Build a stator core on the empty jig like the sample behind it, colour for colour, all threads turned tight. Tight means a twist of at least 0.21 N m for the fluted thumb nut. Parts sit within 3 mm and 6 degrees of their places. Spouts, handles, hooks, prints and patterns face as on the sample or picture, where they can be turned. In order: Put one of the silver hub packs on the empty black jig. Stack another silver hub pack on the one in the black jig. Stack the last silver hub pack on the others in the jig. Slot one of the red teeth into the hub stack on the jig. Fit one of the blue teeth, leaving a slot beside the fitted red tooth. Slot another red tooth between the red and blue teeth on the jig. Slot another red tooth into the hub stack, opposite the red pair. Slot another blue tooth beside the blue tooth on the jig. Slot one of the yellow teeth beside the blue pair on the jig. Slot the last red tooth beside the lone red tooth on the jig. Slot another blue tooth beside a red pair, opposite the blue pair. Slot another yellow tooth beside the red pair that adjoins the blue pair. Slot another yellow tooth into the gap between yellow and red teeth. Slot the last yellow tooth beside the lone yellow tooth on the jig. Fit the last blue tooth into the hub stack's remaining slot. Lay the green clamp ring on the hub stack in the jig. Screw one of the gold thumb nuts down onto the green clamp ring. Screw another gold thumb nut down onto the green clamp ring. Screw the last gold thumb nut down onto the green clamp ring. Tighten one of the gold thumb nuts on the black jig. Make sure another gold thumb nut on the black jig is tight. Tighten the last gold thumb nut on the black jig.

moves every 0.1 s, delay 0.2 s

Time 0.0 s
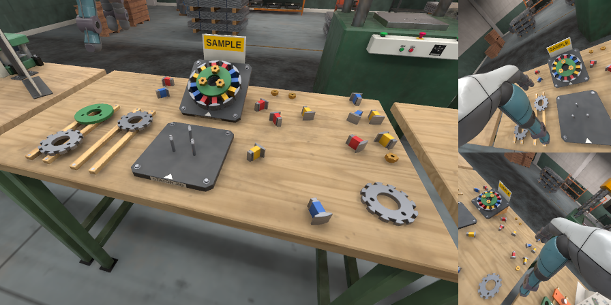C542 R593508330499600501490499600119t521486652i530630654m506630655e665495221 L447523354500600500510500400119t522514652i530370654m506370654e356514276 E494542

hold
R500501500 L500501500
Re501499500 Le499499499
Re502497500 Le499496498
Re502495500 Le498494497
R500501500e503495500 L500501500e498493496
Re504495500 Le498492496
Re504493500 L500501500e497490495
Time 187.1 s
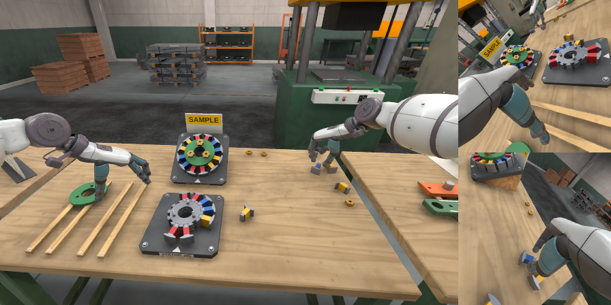C532 R589618423500600500433500574013t522535654i523582655m508554592e629543298 L418612377500600501419501441119t521514652i530372654m505370654e339539268 E504532

R501508500
hold
hold
hold
Rt500504500i501494500
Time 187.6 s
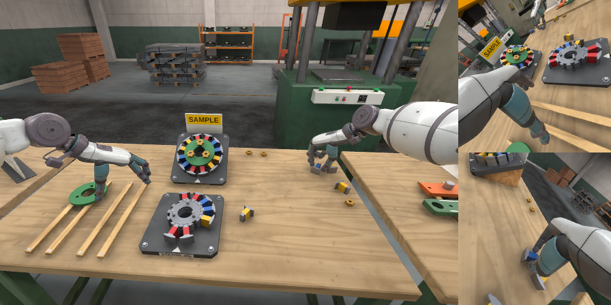C532 R589623424500600500433500574013t522535654i523582655m508554592e629546298 L418612377500600501419501441119t521514652i530372654m505370654e339539268 E504532

Rt500506500i501493500
Rt500506500i501493500
Rt500506500i501493500
Rt500505500i501493500
Rt500501499i500497499
Rt500506497i501493497m500500499
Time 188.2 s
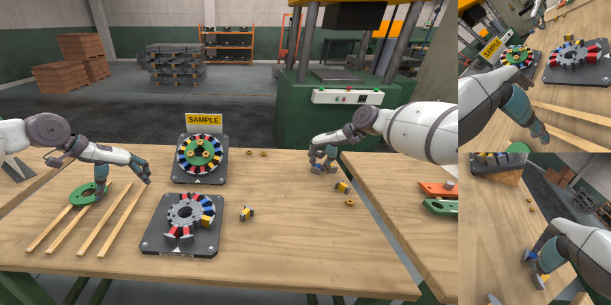C532 R589623424500600500433500574003t522541654i524574656m508554592e629546298 L417612377500600501419501441119t521514652i530372654m505370654e339539268 E504532

Rt501512496i502488496m500500496
Rt501516495i502486495
Rm500500496
Rm500500496
Rm500500496
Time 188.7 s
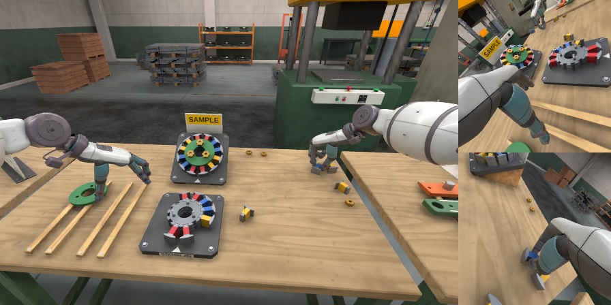C532 R589623424500600500433500574001t521542653i524572655m508554589e629546298 L417612377500600501419501441119t521514652i530372654m505370654e339539268 E504532

Rt502514496m501500496
hold
Rm500500496
hold
R500496500m500500497
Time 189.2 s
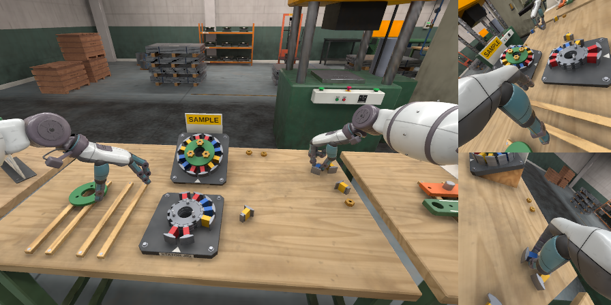C532 R589623424500600500433500574001t521542653i524572655m509554584e629546298 L417612377500600501419501441119t521514652i530372654m505370654e339539268 E504532

R500490500m500501498
R499482500
R499476498500501501500e504486496
R495479491500500501500e508485493
R488488479500499500500e515486486
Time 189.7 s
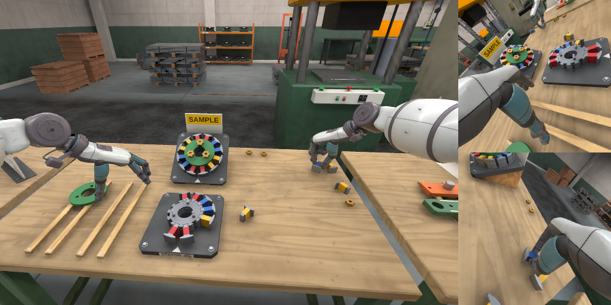C532 R589620424500600500433500574001t521542653i524572655m509555579e629544298 L417612377500600501419501441119t521514652i530372654m505370654e339539268 E504532

R486500477e514492488
R492506486500499500500e508499493
R497511496e501503499
R500512500
R500511500
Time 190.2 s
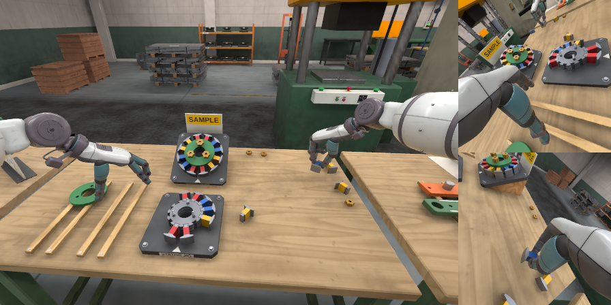C532 R585615417500600501432499573001t521542653i524572655m509555579e634539293 L417612377500600501419501441119t521514652i530372654m505370654e339539269 E504532

R500510500
R500509500
R500509500
R500506500
R499503500
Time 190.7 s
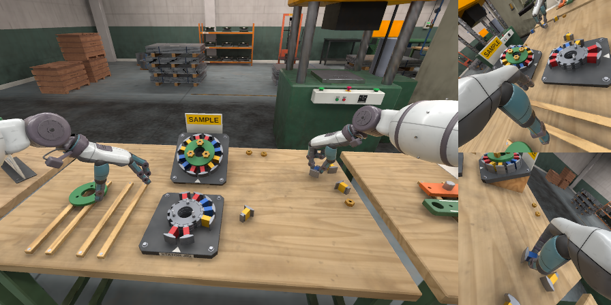C532 R585621416499600500432499573001t521542653i524572655m509555579e634542293 L417612377500600501419501441119t521514652i530372654m505370654e339539268 E504532

hold
hold
hold
R500491500t503523492i504478491
R498482499t505535485i507467484
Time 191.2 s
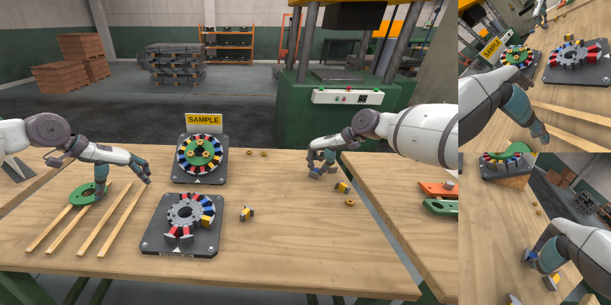C532 R585623416499600501432499573001t521542653i524572655m509555579e634543294 L417612377500600501419501441119t521514652i530372654m505370654e339539268 E504532

R488471494t505536485i507466483e503482497
R475469486500501500500i507465483e504475495
R460475478500502500500e504473494
R449486473500503500500e502474495
R443494470499502500500e497475498
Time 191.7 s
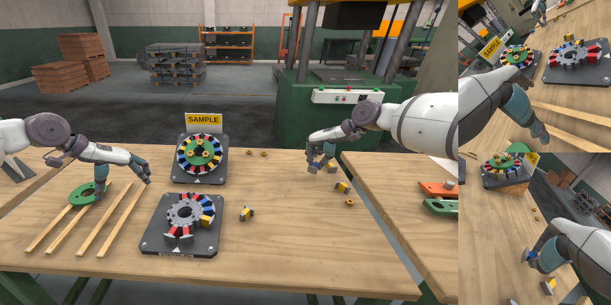C532 R580613414499600501432499574000t521543653i524572655m509555579e635536292 L417612377500600501419501441119t521514652i530372654m505370654e338538268 E504532

R443494471499502501500e494473500
R444494470499502501500e490472503
R444493470500503500500
R443495469
R443494470500502500500e484483509
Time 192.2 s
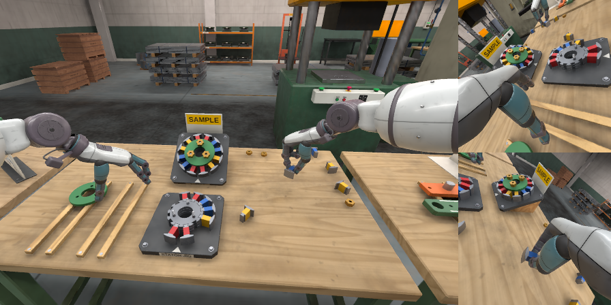C532 R553609400499600500436499577000t521543653i524572655m509555579e633523291 L417612377500600501419501441119t521514652i530372654m505370654e339539268 E504532

R443494471499502501500e483489511
R443494471499503501500e480489513
R443493471500503501500e476486514
R443494470500503500500e473485515
R443495470e471487516
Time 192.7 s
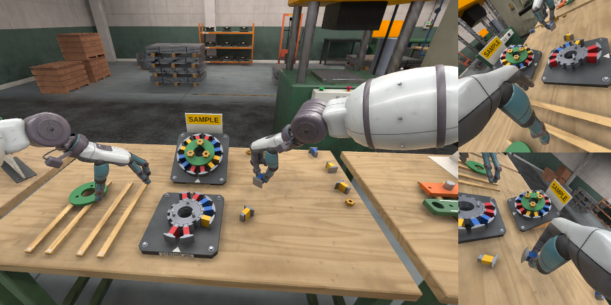C532 R524606384499600500439499579000t521543653i524572655m509555579e624513296 L417612377500600501419501441119t521514652i530372654m505370654e339538268 E504532

R443494470500502501500e469490517
R444494470500503501500e466494518
R444494470500503500500e464494518
R443495470500502500500e459495519
R443496470500502500500e458494518
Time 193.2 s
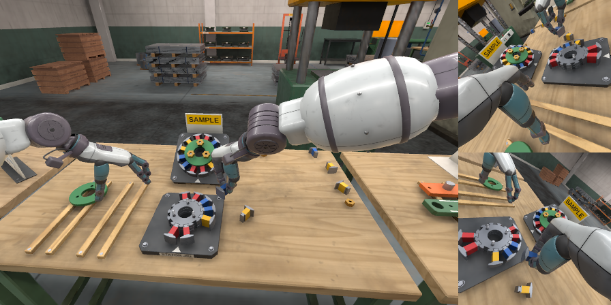C532 R495604369499600500443499582000t521543653i524572655m509555579e609507305 L417612377500600501419501441119t521514652i530372654m505370654e339539268 E504532

R443498470500502500500e454497518
R445501471500503500500e453499517
R453506476e458503515
R465512482500501501500e467507512
R481516490500501501500
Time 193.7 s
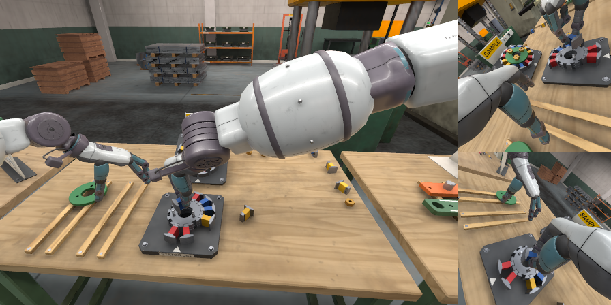C532 R466602354499600500447500585000t521543653i524572655m509555579e587505314 L417612377500600501419501441119t521514652i530372654m505370654e339538268 E504532

R494516496
R501509500
R501503500
hold
hold
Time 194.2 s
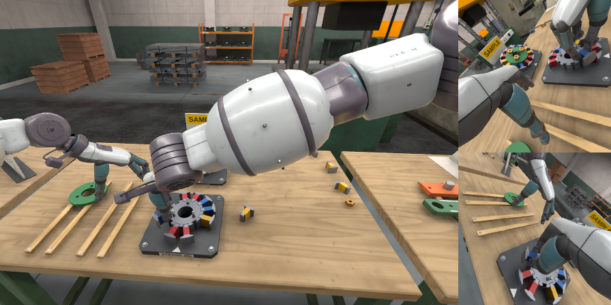C532 R456609349499600500448499585000t521543653i524572655m509555579e577509318 L417612377500600501419501441119t521514652i530372654m505370654e339539268 E504532

Rt506535485m500500499
hold
hold
R501503498500500502500
R500506497500499504500
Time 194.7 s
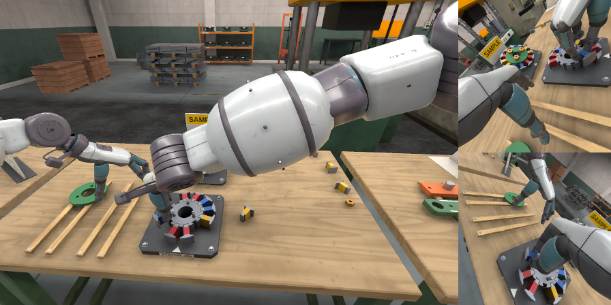C532 R456609349499600500448499585000t521543653i524572655m509555579e578510318 L418612377500600501419501441119t521514652i530372654m505370654e339539268 E504532

R500507498
R501506500
R500505500
R500504499
R500502500
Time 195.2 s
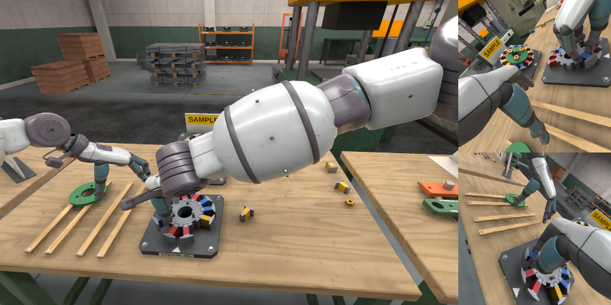C532 R456612348495600500447497585000t521543653i524572655m509555578e580513319 L417612377500600501419501441119t521514652i530372654m505370654e339539268 E504532

hold
hold
hold
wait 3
R500502500
R500505500499500501500
